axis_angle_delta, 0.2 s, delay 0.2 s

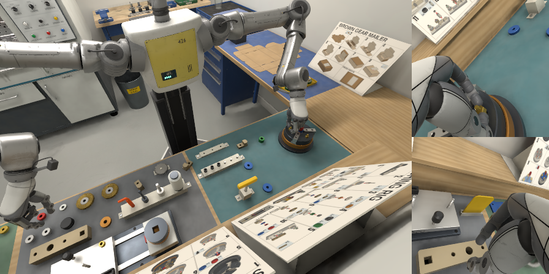R 474 -614 170, 0 1 -100, 71 -70 0, 10, tips 16 33 135, 17 71 136, 7 47 81, -11 43 71. L 537 357 79, 4 -2 -100, -90 42 -5, 2, tips 18 -39 121, 19 -66 123, 7 -48 70, -11 -45 62. Camera 897 -240 732, -60 27 -75, 47 88 -6

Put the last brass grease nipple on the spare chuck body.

right position: 0.0 0.0 0.0; gripper: 1.1; thumb: 0.0 0.0 0.0; index: 0.0 0.0 0.0; middle: 0.0 0.0 0.0; ring: 0.0 0.0 0.0
left position: 0.0 -0.1 -0.4; gripper: 0.0; thumb: 0.0 -0.3 -0.1; index: 0.0 0.3 -0.1; middle: 0.0 0.0 0.0; ring: 0.0 0.0 0.0
